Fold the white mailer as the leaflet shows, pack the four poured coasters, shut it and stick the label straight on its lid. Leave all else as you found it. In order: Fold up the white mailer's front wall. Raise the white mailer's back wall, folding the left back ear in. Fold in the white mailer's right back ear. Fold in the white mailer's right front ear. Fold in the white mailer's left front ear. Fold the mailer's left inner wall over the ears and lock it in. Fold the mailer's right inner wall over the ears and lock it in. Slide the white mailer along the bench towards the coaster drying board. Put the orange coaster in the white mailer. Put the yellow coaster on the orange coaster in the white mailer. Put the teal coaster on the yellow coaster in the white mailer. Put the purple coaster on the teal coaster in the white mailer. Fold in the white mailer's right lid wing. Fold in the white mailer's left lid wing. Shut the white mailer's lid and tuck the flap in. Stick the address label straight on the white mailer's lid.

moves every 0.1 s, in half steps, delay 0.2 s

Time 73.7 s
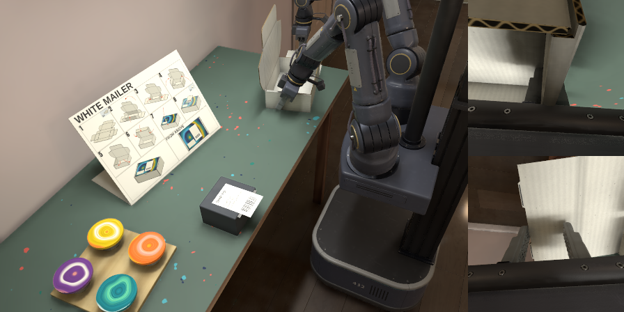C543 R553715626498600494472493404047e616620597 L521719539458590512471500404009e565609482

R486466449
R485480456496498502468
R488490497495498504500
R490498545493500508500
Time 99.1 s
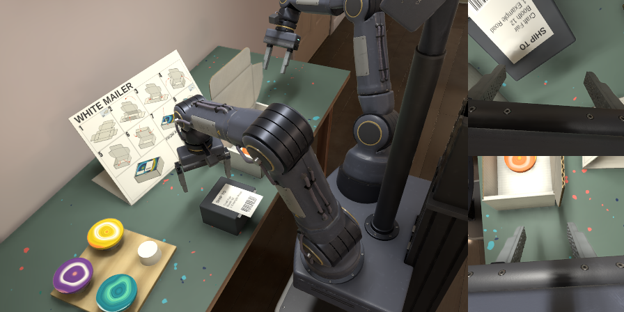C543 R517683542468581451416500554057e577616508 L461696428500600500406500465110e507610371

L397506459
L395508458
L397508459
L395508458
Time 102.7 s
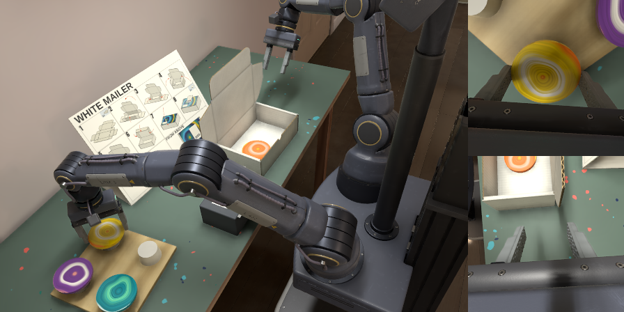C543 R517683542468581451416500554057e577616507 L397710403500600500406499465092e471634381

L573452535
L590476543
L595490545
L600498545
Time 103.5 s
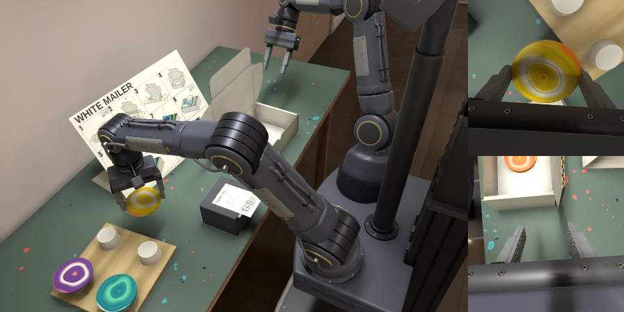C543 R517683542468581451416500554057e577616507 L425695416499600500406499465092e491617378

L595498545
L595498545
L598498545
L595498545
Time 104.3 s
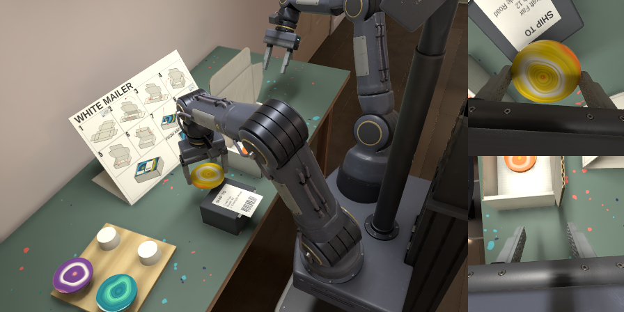C543 R517683542468581451416500554057e577616508 L466695436499600499406499465092e506609374

L561502584
L551502591
L551502595
L548502592502500499500
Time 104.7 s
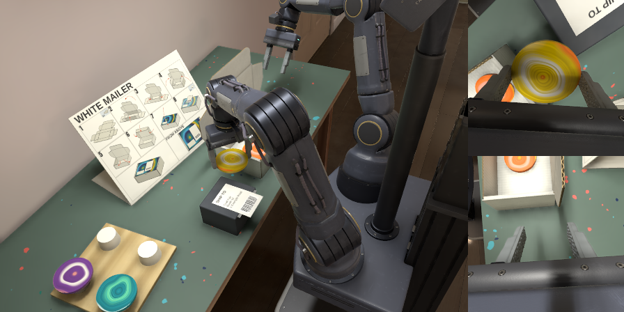C543 R517683542468581451416500554057e577616508 L482696451499600499406499465092e507609383

L548502592
L548504592
L544504585
L528500553
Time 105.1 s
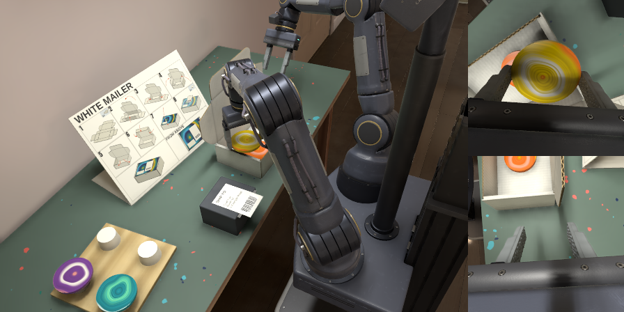C543 R517683542468581451416500554057e577616507 L492697472500600499406500465092e507612400

L511498517
hold
hold
hold
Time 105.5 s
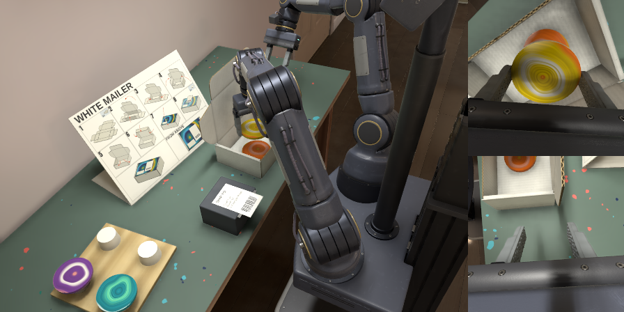C543 R517683542468581451416500554057e577616507 L498698484500600500406500465092e509615410

hold
L498498496
hold
L498498496
hold
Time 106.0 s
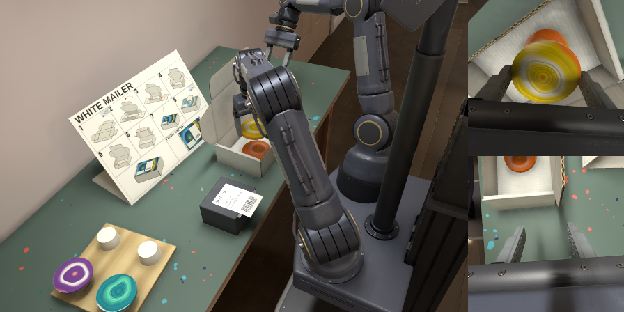C543 R517683542468581451416500554057e577616507 L498698484500600500406500465092e509615410

hold
hold
L502530499
L502562499
L503578496
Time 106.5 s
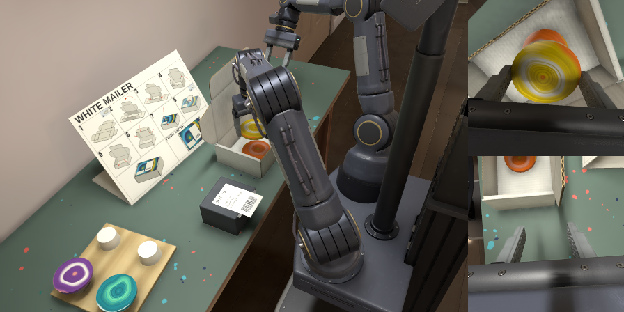C543 R517683542468581451416500554057e577616507 L498698484500600500406500465092e508615410

L503572496
L501552497
L501530497
L501514497
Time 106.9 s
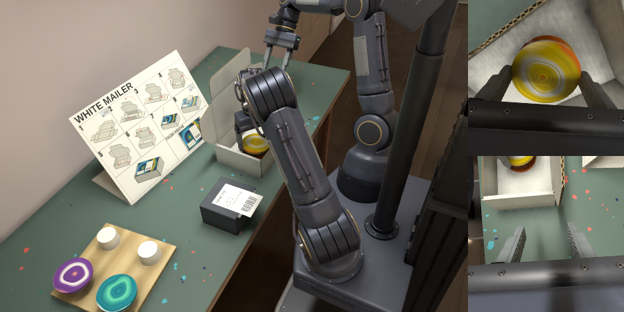C543 R517683542468581451416500554057e577616507 L498714484500600499406500465092e507618415

L501508497500500500518
hold
hold
hold
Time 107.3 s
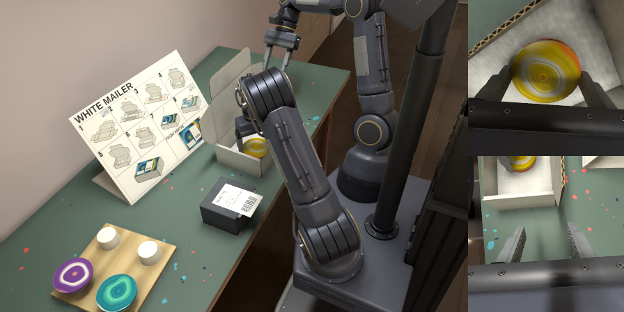C543 R517683542468581451416500554057e577616507 L498718484500600500406500465093e506619417

hold
hold
L501452497
L499408494
L491390478
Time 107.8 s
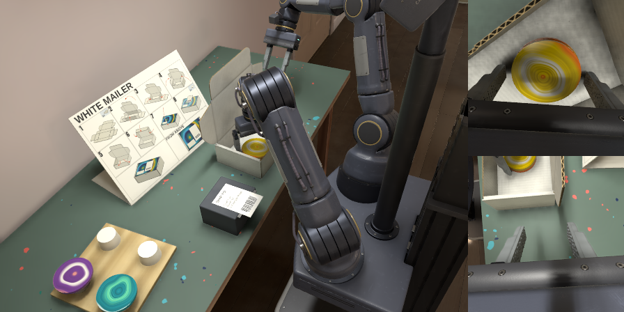C543 R517683542468581451416500554057e577616507 L498718484500600500406500465110e506619417

L478410455
L463442429
L451474406
L448494399
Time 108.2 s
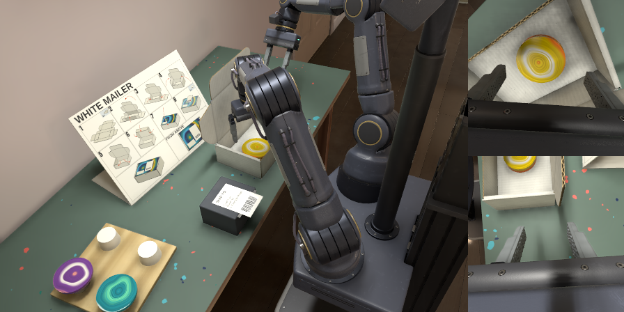C543 R517683542468581451416500554057e577616507 L496698480500600500406500465110e508614406

L445498398
L445500398
L447498397
L448498399
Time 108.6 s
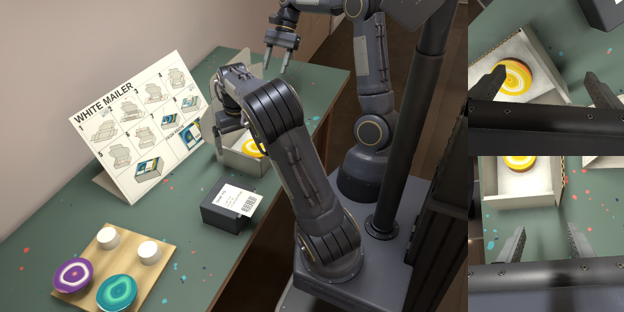C543 R517683542468581450416500554057e577616508 L485695460500600500406500465110e507610389

L448498399
L445500398
L444500400
L441502402
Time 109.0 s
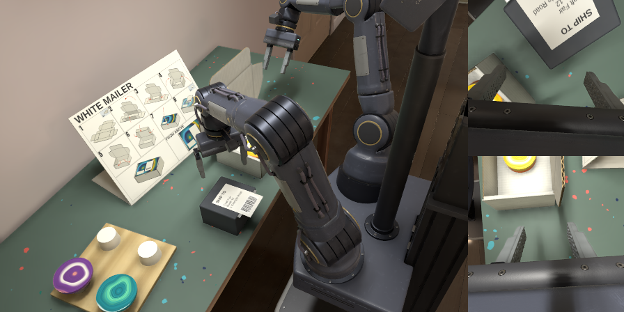C543 R517683542468581450416500554057e577616508 L473695438500600500406500465110e508609373

L436502402
L434504410
L430504412
L429506415
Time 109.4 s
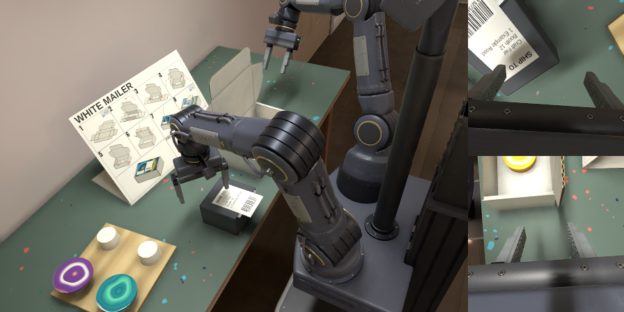C543 R517683542468581451416500554057e577616508 L461695417500600500406500465110e511609364

L429506415
L427506411
L428506413
L429506415
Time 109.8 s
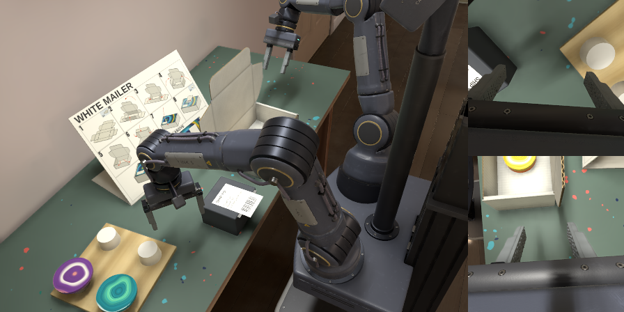C543 R517683542468581451416500554057e577616508 L445697399500600500406500465110e509610363

L427506411
L428506413
L428506413
L428506413
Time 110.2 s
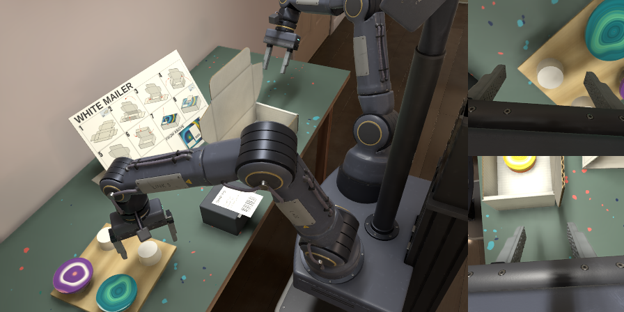C543 R517683542468581451416500554057e577616508 L429698380500600500406500465110e501613364

L434506419e443534506
L459504449
L487500482
hold
